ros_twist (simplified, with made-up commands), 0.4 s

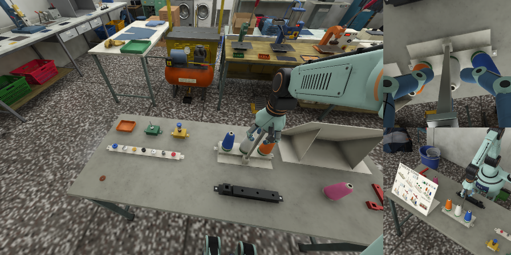R 430 6 1031, 6 -3 -100, 65 76 1, 40, tips 0 -28 147, 24 14 147, -25 14 147. Base. Camera 51 222 1483, 65 10 -76, 15 -99 0

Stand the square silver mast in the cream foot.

twist: {linear: {x: -0.006, y: 0.000, z: -0.025}, angular: {x: 0.01, y: 0.00, z: -0.19}}
gripper: {position: 0.032}
thumb: {thumb_x: 0.000, thumb_y: 0.014, thumb_z: -0.003}
index: {index_x: -0.012, index_y: -0.008, index_z: -0.003}
middle: {middle_x: 0.014, middle_y: -0.006, middle_z: -0.003}
cmd_vel: {linear: {x: 0.000, y: 0.000}, angular: {z: 0.000}}
